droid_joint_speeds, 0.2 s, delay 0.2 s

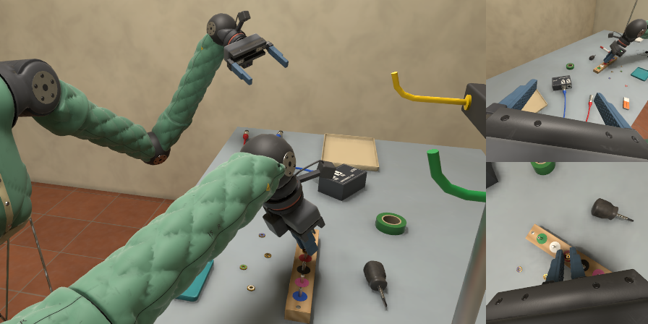R joints 80 23 -77 101 70 -75 -155, 802 125 851, 30 36 -88, 78 -63 1, 12. L joints 9 52 40 125 -92 84 -26, 585 560 1064, 79 -45 -41, -58 -76 -28, 110. Torso joints 487. Camera 902 -540 1303, -30 87 -40, 94 33 2

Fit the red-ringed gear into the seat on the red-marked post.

[0.00, 0.00, 0.00, 0.00, 0.00, 0.00, 0.00, 0.80, 0.00, 0.00, 0.00, 0.00, 0.00, 0.00, 0.00, 0.00, 0.000]
